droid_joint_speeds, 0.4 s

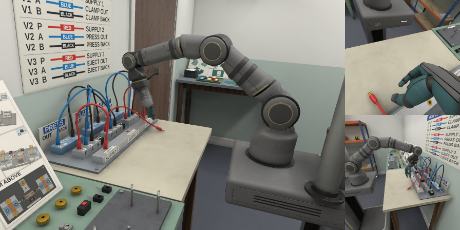R joints 3 46 -8 63 4 91 -123, 499 -89 91, -6 -53 -85, -49 75 -44, 10, tips 13 23 105, 13 56 105, 5 36 62. Torso joints 483. Base. Camera 173 791 402, 25 -92 -31, -96 -29 7

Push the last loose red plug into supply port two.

[0.02, 0.06, 0.01, 0.00, -0.01, -0.04, -0.01, 0.88, 0.000, 0.000, 0.000, 0.000, 0.000, 0.000, 0.000, 0.000, 0.000, 0.000, 0.000, 0.000, 0.000]
